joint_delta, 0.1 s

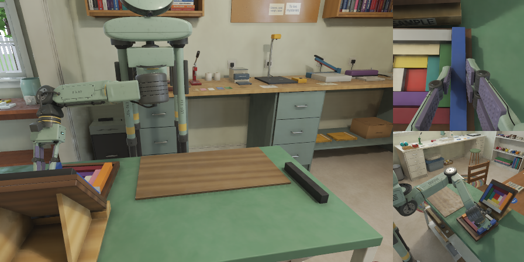R joints -7 101 92 122 114 95 -111, 608 -343 64, 57 -4 -82, -7 -100 0, 24. Torso joints 617. Camera 1313 30 450, -92 14 -37, 16 99 -1

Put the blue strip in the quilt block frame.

R500495508501508496497494
